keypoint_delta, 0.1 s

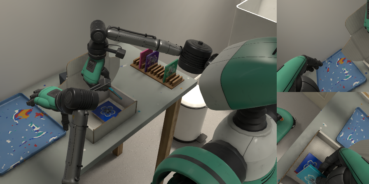R -59 720 899, 37 83 42, -55 56 -62, 2, tips 15 37 124, 21 54 126, 4 54 125, -12 52 122, -27 50 109. L -197 666 686, -20 96 18, 72 27 -64, 96, tips 15 12 123, 21 -106 124, 4 -106 125, -13 -107 122, -28 -104 102. Base. Camera 1732, 5 63 77, 100 -8 0

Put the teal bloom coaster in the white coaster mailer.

R501500501497502497502497503t500517494i499491497m500497499r500498499l500500500 L501500501 B500500500
